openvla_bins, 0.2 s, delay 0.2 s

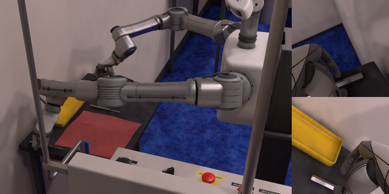R -195 -72 2012, 0 84 54, -92 -22 33, 14, tips 16 29 122, 18 72 123, 7 47 80, -10 44 71. L -427 193 1671, -21 80 56, 20 -53 83, 15, tips 16 -29 122, 18 -72 123, 7 -47 81, -10 -44 72. Base. Camera 1067, 1 -84 -54

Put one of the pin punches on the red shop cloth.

128 128 128 128 128 128 35 128 128 128 128 128 128 128 128 128 128 128 128 130 129 128 129 127 129 22 128 124 128 128 131 128 128 128 128 128 128 128 128 128 128
